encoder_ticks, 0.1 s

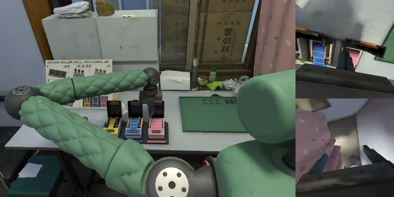R joints -29 128 28 94 122 -82 20, 755 -519 277, 0 0 -100, 0 -100 0, 110. L joints 118 67 -116 128 98 -83 58, 592 322 93, 0 1 -100, -1 -100 -1, 2. Torso joints 457. Base. Camera -219 263 726, 83 8 -56, 6 -100 -4
1713,3501,2371,3112,3435,1118,2276,110,3395,2806,723,3508,3160,1101,2709,2,457,0,0,2048

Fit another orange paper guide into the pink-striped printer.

1713,3501,2371,3112,3436,1118,2275,110,3387,2805,715,3509,3149,1113,2711,0,457,0,0,2048
